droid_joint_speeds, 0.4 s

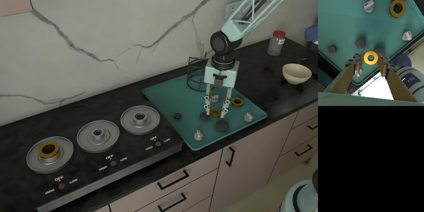R joints -7 17 130 -3 33 60, 550 56 949, 0 -3 -100, -77 -64 2, 49. Torso joints 21. Camera -103 714 1737, 66 -37 -65, -50 -87 -1

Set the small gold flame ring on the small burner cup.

[-0.38, 0.05, -0.24, 0.00, 0.19, 0.38, 0.78, 0.000]
